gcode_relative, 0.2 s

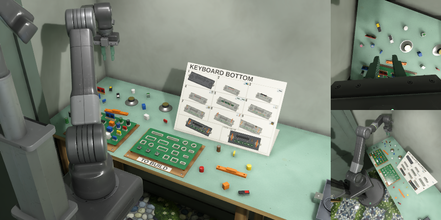R 669 351 219, -1 0 -100, 36 -93 0, 28. Base. Camera -631 -663 1039, 72 40 -57, 47 -88 -2

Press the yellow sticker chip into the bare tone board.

G91 G1 X22.9 Y24.6 Z-43.7 A-0.1 B-0.2 C4.2 S28.3
